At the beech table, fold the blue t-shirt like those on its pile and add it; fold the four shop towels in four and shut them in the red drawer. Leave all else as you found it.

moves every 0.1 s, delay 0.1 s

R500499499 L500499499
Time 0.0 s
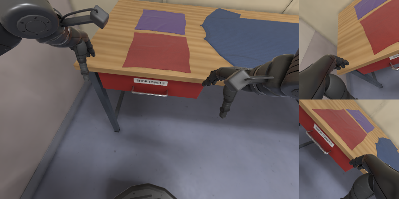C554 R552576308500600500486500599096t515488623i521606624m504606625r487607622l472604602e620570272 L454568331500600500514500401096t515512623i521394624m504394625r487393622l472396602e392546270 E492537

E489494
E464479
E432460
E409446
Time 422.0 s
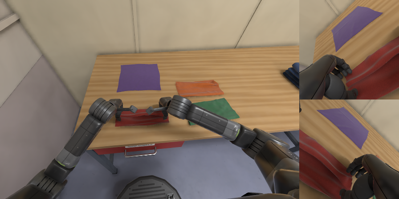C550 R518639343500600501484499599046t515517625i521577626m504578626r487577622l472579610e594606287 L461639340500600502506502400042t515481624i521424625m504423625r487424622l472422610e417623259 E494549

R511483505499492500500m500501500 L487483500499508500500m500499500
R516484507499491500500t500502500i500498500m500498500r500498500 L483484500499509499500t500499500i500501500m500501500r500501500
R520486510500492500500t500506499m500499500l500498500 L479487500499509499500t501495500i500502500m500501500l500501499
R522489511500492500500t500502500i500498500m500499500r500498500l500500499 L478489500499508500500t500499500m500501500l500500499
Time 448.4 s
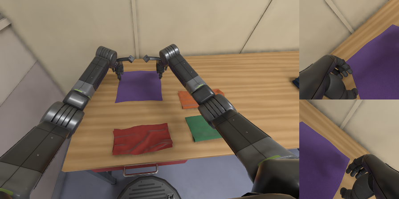C551 R515627403500600500490500600037t515521624i521573626m504573625r487574622l472576609e557591311 L456626399499600501503501400038t515479624i521427626m504427625r487426622l473424610e432588300 E494549

R498529499501502500500 L498529500501499500500
R498529499501502500500 L498528500501499500500
R499523500501502500500 L499524500501499499500
R499517499500502500500 L500516500
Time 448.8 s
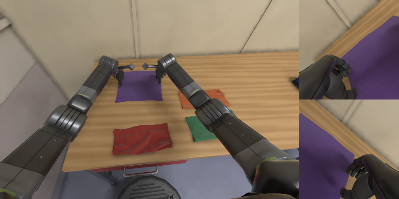C551 R514638403500600501493499600038t515520624i521573626m504573625r487574622l472576609e555594309 L455638400499600501505501400038t515480624i521427626m504427625r487426622l473424610e434591299 E494549

R500508499 L500508499
L499502499
hold
L500498499
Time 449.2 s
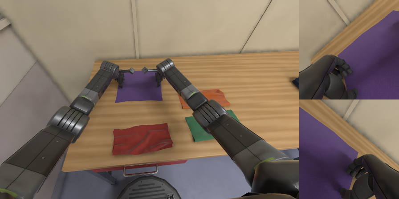C551 R514643403500600501495499600038t515520624i521573626m504573625r487574622l472576609e553595308 L455643400500600501505501400038t515480624i521427626m504427625r487426622l473424610e436592299 E494549

hold
hold
hold
L500498499
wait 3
R500499499
R500501499 L500500499
R500502499 L500502499
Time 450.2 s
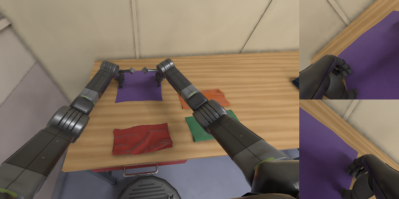C551 R514643403500600501495499600038t515520624i521573626m504573625r487574622l472576609e553595309 L455643400500600502505502400038t515480624i521427626m504427625r487426622l473424610e436591299 E494549

R500502499 L500502498
R500502499 L500502498
R499502499 L500503498
R499504498 L500504499
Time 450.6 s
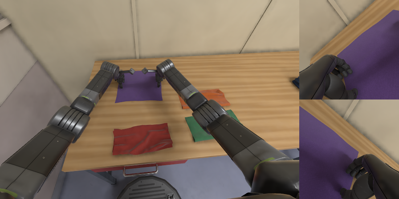C550 R514644404500600501495499600038t515520624i521573626m504573625r487574622l472576609e553595309 L455644401500600502505502400038t515479624i521427626m504427625r487426622l473424610e436592299 E494549

R500504499m501501500
Lt501501500
hold
hold
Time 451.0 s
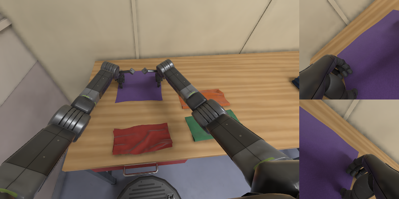C550 R514644404500600501495499600039t515520624i521573626m504573625r487574622l472576609e552595309 L455644401500600502505502400038t515480624i521427626m504427625r487426622l473424610e437591300 E494549

R500503498
Rt501503500i500498500m499500500r500496500l500495500 L500503498t501498500i500502499r500504500l500504500
R500503497t501509499i500495499m500498500r500494500l500493500 L500503497t501492499i499505499m500502500r500506500l500506500
R500504497t502516497i500491498m500495499 L500503496t502485497i499509498m500504499
R501504496t502521495i500489498m500494499r500496500 L500503496t502480495i499510498m500506498
R501503496t502518495i500491498m500494499r500497500l500497500 L500503497t502483496i500509498m500506499r500503500l500503500
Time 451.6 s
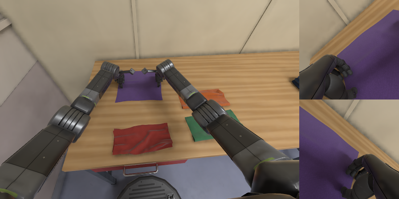C550 R514644404500600501495499600029t515526623i521568625m504572625r487569622l472570610e552595309 L455644401500600502505502400029t515474623i521432624m504428625r487431622l473429610e436592299 E494549

R501502496t501511497i500493499m500495500r500496500l500496500 L500502496i500507499m500505500r500504500l500504500
R501502496t500506499i500495499m500495500r500496500l501495500 L500502495t500494499i500505499m500504500r500505500l500505500
R501502496i500496500m500496500r500496500l501496500 L499502495t500496499i500505499m500504500r500505500l500504500
R501503495t500503499i500496499m500496500r500496500l500496500 L499503496t500496499i500504499m500504500l500504500
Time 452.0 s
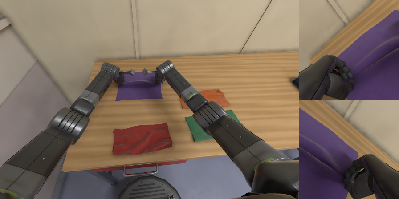C550 R514644403500600502495498600004t517543619i521559623m504565623r487565622l472567610e553597308 L455644400500600502505502400005t517458619i520441623m504435623r487435622l472433610e435593298 E494549

Rt500502500m500497500r500496500l500496500 L499503496i500504500r500503500l500503500
R501503496t500504499i499496499m500497500r500496500 L500503496t500496500i500504500m500502501r500503500l500503500
R501504496l500498500 L500503495t500496499m500502500l500503500
R501504496t500505498i500495499m500498500l500498500 L500504495t500495499i500505499m500503500r500503500l500503500
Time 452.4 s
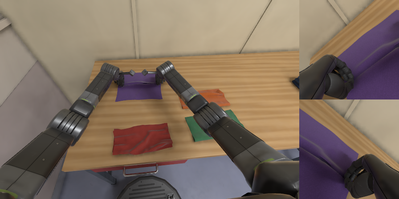C550 R514645402500600502495498600000t516545619i521556623m504560623r487559622l472561610e554597308 L455644399500600502505502400000t517455619i521444623m504439623r487440622l472438610e435594298 E494549

R501504495t501505498m500498500r500498500l500498500 L500505495t500494498i500506499m500503500r500503500l500503500
Rt501506498i500494499m500497500 L500505495m500503500
R501504495r500498500l500498500 L500505495t501493498i500507498m500503500r500503499l500502500
Rt501506498i499494498 L499505495l500502500
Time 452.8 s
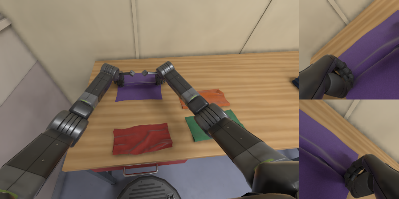C550 R514645401500600502495498600000t516546619i521555623m504558623r487557622l472559610e554598307 L455644398500600503505503400000t516454620i521445624m504443623r487443622l472442610e434595297 E494549

R501505495t501507498i499493498m500498500r500498500l500498500 L499505495t501492497i499508498m500502500r500502500l500503500
R501505495m500498500 L500505495m500502500r501502500
R501505495i500492498r500498500l500498500 L500505495t501492497i499509497m500502500
Rt502508497i500491497m500498500 L499505495i500510497m500502500r500502500l500502500
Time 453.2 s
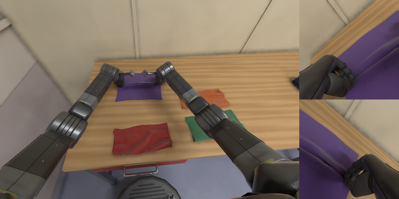C550 R514644401500600502495498600000t516547620i520556624m504555623r487555622l472557610e555599307 L455644398500600503505503400000t516453620i521445624m504445623r487446622l472444610e433596297 E494549

Rr500498500l500498500 Lt501491497r500502500
R501505497m500498500 Lm500502499
Rt502509497i499491497 Lt501490496i499510496m500502499r500502500l501501499
Rl500499500 L500505497t502489495i499511496m500503499l501502500
Rt502509496i500490497m500498499r500499500
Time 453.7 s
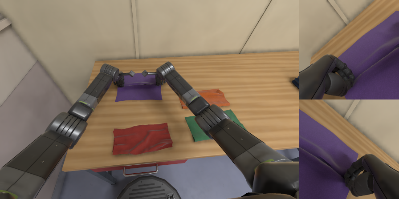C550 R514644400500600502495498600000t516547620i521555624m504554623r487553622l472555610e555599307 L455644397500600503505503400000t516453621i522446625m504447623r488449622l472447609e433596296 E494549

Rt502510495l500499500 Ll500501500
R501505497i500489496m500497499r500498500 Li498511496r500501500
Rt502510496
Rt501508497i499491497m500498500 L500504497
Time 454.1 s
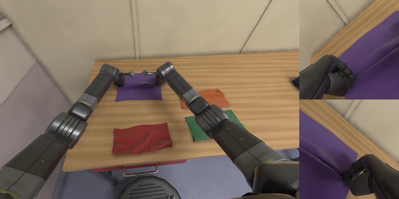C550 R514644400500600502495498600000t516547620i522555625m504553623r487552622l472554610e555599307 L455644397500600503505503400000t516453621i522446625m504448623r487450622l473448609e433596296 E494549

R500500497t501506498i499492497m500499500l500499500 L499500497t501494498i499508497m500501500r500499500l500499500
R500495497t501504498 L498495497t500504501i500501499m500496501r500494500l499494500
R500490498t501501499i499495498m500501500r500502500l500501500 L499491498499500501500t500511503i500496500m500493502r500492500l500491500
R500486499t500494502i499500500m500504501r500506500l500505500 L500487499m500494502r500492500l500494500
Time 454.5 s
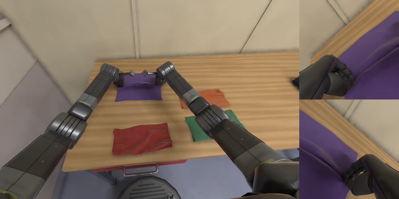C551 R514644399500600501495499600000t515547621i521555625m504553624r487551622l472553610e556599306 L455643396500600502505502400000t515455622i521446625m504447624r487449622l472447609e432596296 E494549

R501488498t500485503i500508501m500510502r501511500l500512500 L501488499t500512502i500492500m500492501r500491500l500493500
R501491498t500490503i500505501m500506502r500508500l500506500 L500491498t500505501i500496500m500497500r500496500l500496500
R501494498t500488502i500509501m500508501r500509500l500509500 L500494498t500508500i500493500m500493500r500493500l500492500
R500495498t500497501i500502500m500501500r500503500l501503500 L500495498t500503500i500498500m500498500r500498500l500497500
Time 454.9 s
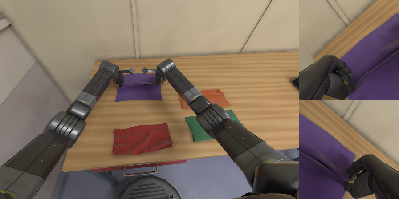C550 R514640399500600501495499600010t515535624i521560626m504560625r488560622l472562610e557598307 L455640396499600501505501400013t515467624i521439625m504439625r487438622l472438609e432595296 E494549

R500496498t500493500i500507500m500506500r500507500l501508500 L500496497t500508500i500493500m500493500r500493500l500493500
R500497497t500499500i500500499m500500499r500501500l500501500 L500497497t500503500i500498500m500498500r500498500l500498500
R501498497t500494500i500506500m500506500r500505500l500506500 L500498497t500507500i500493500m500493500r500493500l500493500
Rt500492500i500507500m500507500r500507500l500507500 Lt500505500i500494500m500495500r500494500l500494500
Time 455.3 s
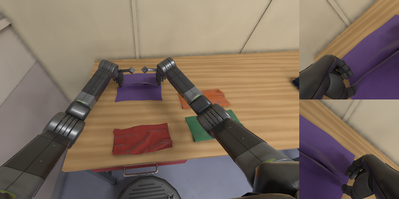C551 R514638399500600501495499600021t515529625i521565626m504565625r487566622l473568610e557598306 L455638395499600501505501400025t515473624i521433625m504433625r487433622l472431609e431596296 E494549

Lt500505500i500495500r500495500
Rm500504500
hold
hold
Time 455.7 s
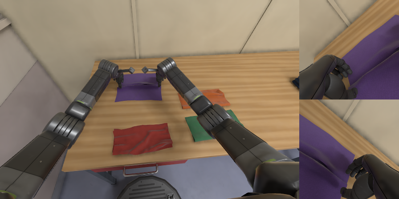C551 R514638398500600501495499600036t515521625i521572626m504572625r487573622l473575610e557599306 L455638395499600501505501400036t515479624i521428625m504428625r487427622l472425609e431596295 E494549

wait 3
R500501500t500498500i500502500m500502500r500502500l500502500 L501501500m500499500r500499500
R499504501t500499500 L500503501t500502500i500499500m500498500l500499500
R499506503t500495500i500505500m500505500r500505500l500505500 L500506501r500499500
R499507504t500498500i500501500m500502500r500501500l500501500 L500507502i500498500r500499500l500498500
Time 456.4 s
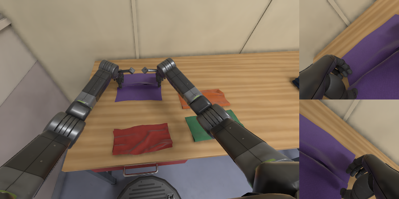C551 R514640399500600501495499600039t515520625i521574626m504574626r487575622l472576610e557599306 L455639396499600501505501400037t515479624i521427625m504427625r487426622l472425609e432596296 E494549

R499506503t500495500i500505500m500505500r500505500l500505499 L501507502r500499500
R499505502 L500505501500499499500
L500503500
Rl500501500 L499500499500500500500
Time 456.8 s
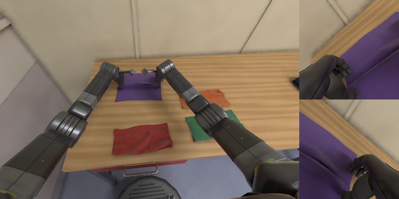C551 R514643400500600501495499600049t515515625i521579626m504579626r487580622l472582609e555598307 L455642397500600501506501400039t515480624i521426625m504426625r487426622l472423609e433595296 E494549

R500499499 L500498499
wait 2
L500499499
R500500499 L500500499
R500501499 L500501499
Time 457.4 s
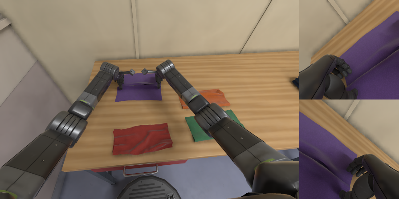C551 R514643401500600501495499600050t515515625i521579626m504579626r487580622l472582609e555598307 L455643397500600501505501400039t515480624i521426625m504426625r487425622l472423609e433595296 E494549

R500501499 L500501499
R500501499 L500501499
R500501499
R500501499 L500501498
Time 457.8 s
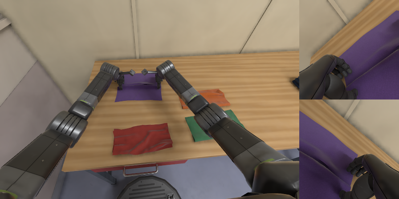C551 R514644401500600501495499600050t515515625i521579626m504579626r487580622l472582609e554598307 L455643397500600501505501400039t515480624i521426625m504426625r487425622l472423609e434595296 E494549

R500501498
L500501499
R500502499 L500502499
hold
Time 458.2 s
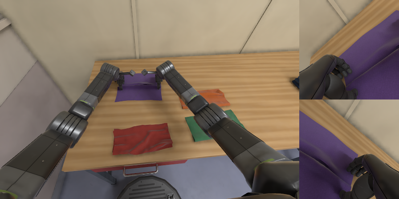C550 R514644401500600501495499600050t515515624i521579626m504580626r487580622l472582609e554598307 L455644397500600501505501400039t515480624i521426625m504426625r487425622l472423609e434595297 E494549

Rt501499500 Lm501499500
R500501498t501497500i500502500m501502500r500501500l500502500 Lt501503501i500498500m501497500r500498500l500498500
L500501497t501504501m501496500
R501501497t501495500i500503500m500504500r500503500l500503500 L500501496t501506501i500496501m500494501r500496500l500496500
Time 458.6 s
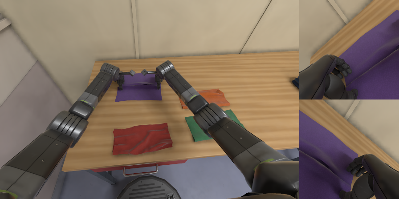C550 R513644401500600501495499600050t515514624i521580626m504580625r487580622l472582609e554598307 L455644397500600501505501400040t515481624i521425625m504425625r487425622l472423609e434595297 E494549

Rt501495500 L500501496t501506500i500497500m500496500
R501501496t501493500i500503500m500505500r500503500l500502500 L500501496t501508500i500496500m499497500r500496500l500496500
R501501496 L500501495t500508500m499498500r500497500
R501502496t500494500i500503500m500505500r500503500l500503500 L499501495t500508500i500496500m499496500r500496500l501496500
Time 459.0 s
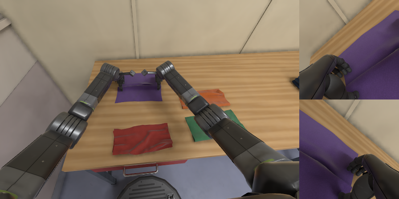C550 R514644400500600501495499600060t516509624i521583626m504584625r487584622l472586609e555599307 L455644396500600501505501400052t516487624i521421625m504420625r487420622l472418609e433596296 E494549

Rt500495500 L499501496t500506500m500496500
R500501496t500494500i500503500m500505500r500503500l501500501 L499501496t500507500i500496500m500495500r500496500l500496500
R500502496l501500500 L500501496m500495500
R501502496t500495500i500503500m500504500r500503500l501501500 L500501496t500506499i500496500m500494500r500496500l500499500
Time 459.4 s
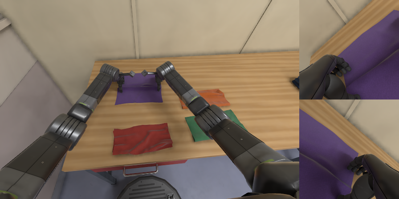C550 R514644399500600501495499600069t515504624i521586626m504589625r487587622l472588609e555599306 L455644395500600501505501400063t515494625i521416625m504415625r487416622l472413609e432597295 E494549

R501501497l500503499 L500501496t500504499m500495500r500497500l500498500
R501501497t500496500i500503500m500504500r500504500l499506498 L500501496t500505499i500496500m500494500r500496500l500497499
R501501497 L500501496t500502500i500497500m500494501l500497499
R501501496t500497500i500503500m500504500r500503500l500503499 L500501496t500500501i500495500m501493501r500496500l500497499
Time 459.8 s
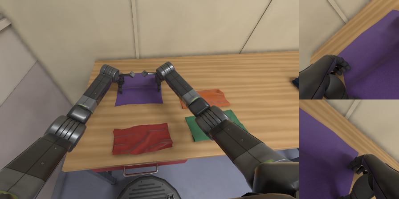C550 R514644399500600501495499600076t515500624i521589626m504592625r487590622l473591609e556600306 L455644394500600501505501400073t515499624i521412625m504410625r487412622l472411609e432598294 E494549

Rl500503499 L500501496t500498501i500496500
R501502497t500496499i500503500m499504500r500503500l500504499 L500502496t500500501i500496500m501493500r500496500l500494498
R501502497 L500502496
R501502496t500495499i500503500m500503500r500503500l500503499 L500502496t500505500i500497500m500494500r500496500l500496498
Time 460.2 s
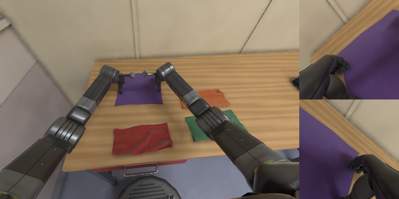C550 R514644398500600501495499600080t515499624i521592626m504596625r487593622l473594608e556601305 L455644393500600501505501400077t515498625i521407625m505404625r487408622l472407608e431599294 E494549

R501502496 L499502495t500506499
Rm500502500 Lt500506499m499497500
L499501497t501505499m499499500
Rm500501500 Lt501498500i500502500r500503500l499500500
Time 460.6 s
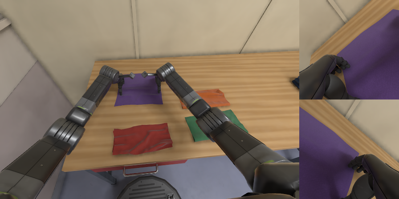C550 R514644397500600501495499600084t515497624i521595626m504597625r487595622l472596606e557601305 L455644392500600501505501400084t515502624i521405625m504400625r487405622l473407608e430600293 E494549

Lt500492501i500504500m500503500
Rm500500501 Lt500487501i500506500m500504500r500503500
Rt501498500 Lt500490501r500502500l500499500
Lt500494500m500503500r500503500l500499500
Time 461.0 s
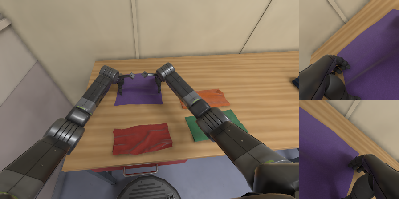C550 R514644397500600501495499600084t515497624i521595626m504597625r487595622l472596606e557601305 L455644392500600501505501400075t515496625i521410625m504403625r487408622l472409609e430600293 E494549

Rm500499500 Lm500503500r500504500l500501500
Rt500500501 Lt500499500
Rm500499500 L500502499t500502500i500499500r501500500l500499500
R501503498t500501501m500499500 Lt500504500i500497500r500496500l499494498
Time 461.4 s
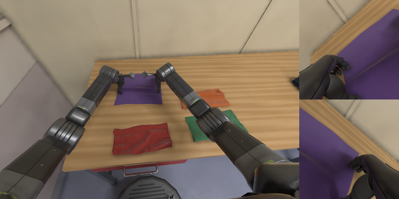C550 R514644397500600502495498600084t515496624i521595626m504596625r487595622l472596606e557601305 L455644392500600501505501400071t515494625i521411625m504405625r487412622l473413610e430600293 E494549

Rt500503500r501497500l500498501 L500503499t500505500i500496500r500495500
R501504498t500510501i499496500m500497500r501495500l500496502 Lt501506499m500501500r500496500l499495498
Rt500518501i499492501m500495500 Lt501505499i500498500
Rt501524501i499489501m500493500 L500503498t501501500i500501500r500502500l500501500
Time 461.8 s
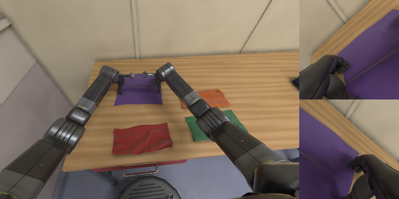C550 R514644397500600501495499600081t515498625i521593626m504595625r488592622l472594608e557601305 L455644392500600501505501400077t515498624i521407626m504406625r488407622l472407608e431600293 E494549

Rt501524500i500490500m500494500r500498500l500498501 Lt501490501i500505501m500504501r500506500l500503501
Rt501518499m500495500r500497500l500497501 L500504499t501482500i500509500m500506500
R501505499t501488498i501509499m500503500r500503500l500502499 Lt501479500i500510500m500506500
R501504499t501481498 Lt501484500m500505500r500503500l499500500
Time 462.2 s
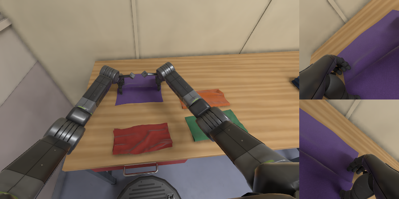C550 R514644397500600501495499600053t515517625i521582626m504588625r488589622l472590609e556601306 L455644393500600501505501400065t515492625i521414626m504409625r488412622l473412610e431600294 E494549

R500500500500500500500t501477498 L500500500t501486499i500508500m500508500r500507500l500505500
R500499500t501484498m500502500 Lt501487498i500508499m500508500r500508500l500506499
Rt500494499 Lt501487498i500510499m500509500r500509500l500507499
Rt500504501m500502501 Lt501490498i500510499m500509500r500509500l499507498
